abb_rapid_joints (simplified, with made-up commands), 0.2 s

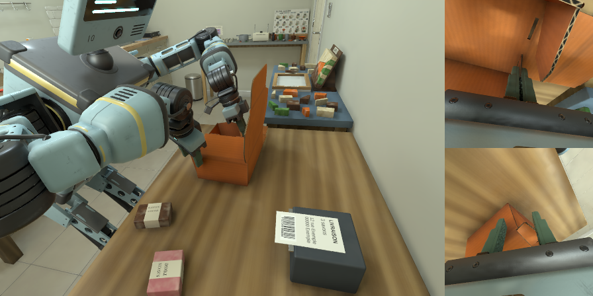R joints 137 46 -93 121 108 -70 16, 436 -104 76, -1 38 -92, -84 50 22, 46. L joints 147 31 -111 110 82 -69 79, 557 115 45, 40 -2 -92, 4 100 0, 2. Torso joints 287. Base. Camera 660 -635 438, -21 83 -51, 97 22 -5
T_ROB_R: MoveAbsJ [137.4,46.1,-92.6,120.9,108.0,-69.6,16.5], v10, fine, tool0;
T_ROB_R: g_MoveTo 45.5;
T_ROB_L: MoveAbsJ [146.9,30.9,-111.0,110.3,81.6,-69.2,78.9], v10, fine, tool0;
T_ROB_L: g_MoveTo 2.1;
Set_torso [286.7];
Set_base [0.0,0.0,0.0];

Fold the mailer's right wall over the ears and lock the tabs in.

T_ROB_R: MoveAbsJ [143.3,43.1,-97.5,126.2,97.5,-68.6,31.2], v150, fine, tool0;
T_ROB_R: g_MoveTo 45.3;
T_ROB_L: MoveAbsJ [146.6,31.0,-111.2,110.2,81.5,-68.9,78.8], v40, fine, tool0;
T_ROB_L: g_MoveTo 0.0;
Set_torso [283.6];
Set_base [0.1,0.2,0.0];
